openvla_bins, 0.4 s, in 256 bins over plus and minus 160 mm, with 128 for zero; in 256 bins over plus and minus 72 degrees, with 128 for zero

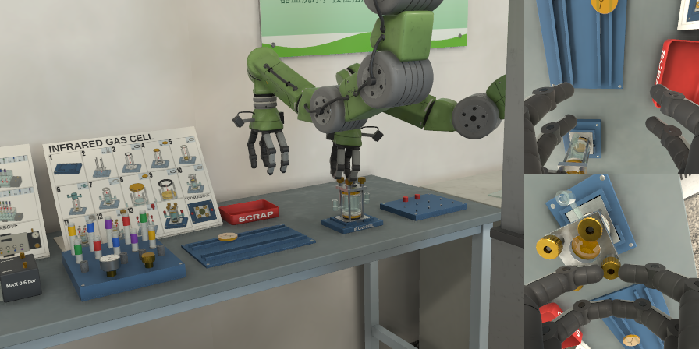R 207 15 1452, -8 98 20, 6 21 -98, 12, tips 19 -14 131, 18 14 131, -18 6 129, -18 -6 130. L 16 -23 1448, 5 97 22, -45 -17 88, 74, tips 19 45 146, 18 -45 147, -18 -45 146, -18 45 146. Base. Camera 467, -5 -98 -21

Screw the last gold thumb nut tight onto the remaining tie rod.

134 125 139 133 216 147 0 128 128 128 128 128 128 128 128 128 128 128 128 128 128 128 128 128 128 150 128 128 128 128 128 128 128 128 128 128 128 128 128 128 128
